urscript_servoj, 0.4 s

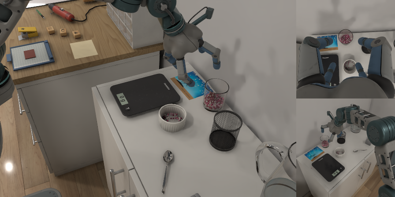R joints -35 54 34 78 -10 39 128, 760 -45 201, 50 -2 -87, -65 -67 -36, 104, tips 0 -61 157, 61 0 157, 0 61 157, -61 0 157. Torso joints 590. Camera 344 -627 709, 30 67 -68, 92 -40 1
servoj([-0.6102, 0.9388, 0.5888, 1.3605, -0.1788, 0.6781, 2.2294])
rq_move(90)
set_thumb([0.000, -0.061, 0.157])
set_index([0.061, 0.000, 0.157])
set_middle([0.000, 0.061, 0.157])
set_ring([-0.061, 0.000, 0.157])
set_torso([0.590])

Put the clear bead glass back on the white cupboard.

halt
